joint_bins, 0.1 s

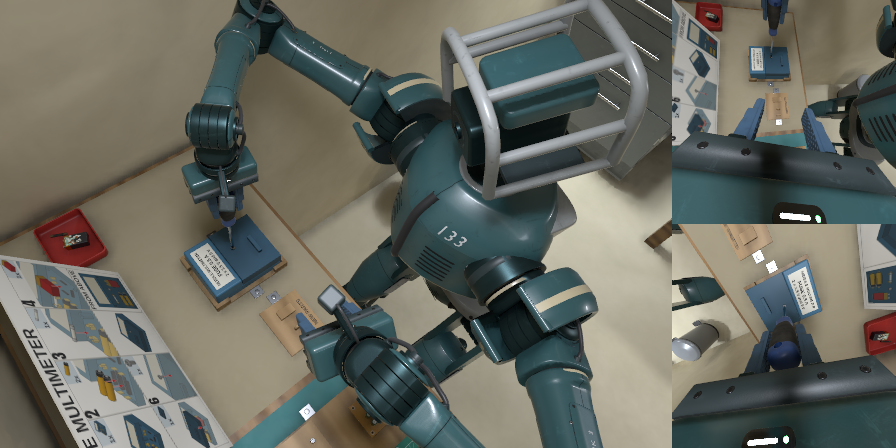R joints 113 47 -93 109 -70 98 -31, 407 -186 209, 0 1 -100, 100 8 0, 33. L joints 117 60 -88 121 -45 64 -28, 346 92 296, 1 -71 -71, -100 -1 0, 52. Torso joints 356. Base. Camera 496 311 970, -29 -44 -85, -91 41 10

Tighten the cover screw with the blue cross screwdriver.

132 128 124 128 130 126 171 0 128 128 128 128 128 128 128 121 127 128 128 128
